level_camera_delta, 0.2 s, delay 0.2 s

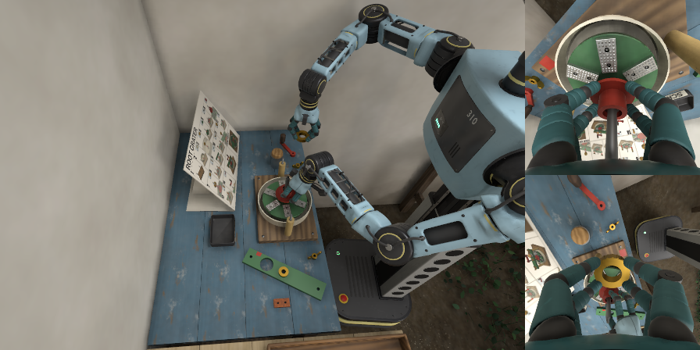R 165 738 760, 0 100 0, 96 0 -27, 29, tips 19 -23 130, 19 22 129, -19 22 130, -19 -23 130. L 122 860 583, -28 95 16, -50 0 -86, 32, tips 19 24 131, 19 -24 131, -19 -26 131, -19 26 131. Base. Camera 959, 2 79 61, 100 -2 0

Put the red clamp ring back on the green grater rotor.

R500499500500500500485t500518494i502469484m502469485r502533484 L501511500500500500501t500500500i500499500m500536484r500464484 B500500500
